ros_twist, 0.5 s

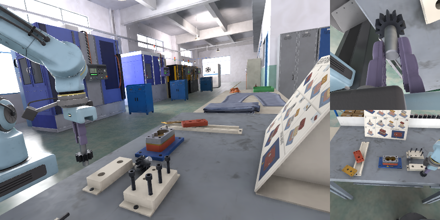R 109 -377 101, 0 0 -100, -27 -96 0, 15. Camera -171 -785 237, 87 46 -18, 45 -89 -8

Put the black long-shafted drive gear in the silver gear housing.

twist: {linear: {x: 0.189, y: -0.095, z: 0.073}, angular: {x: 0.00, y: 0.00, z: 0.00}}
gripper: {position: 0.000}
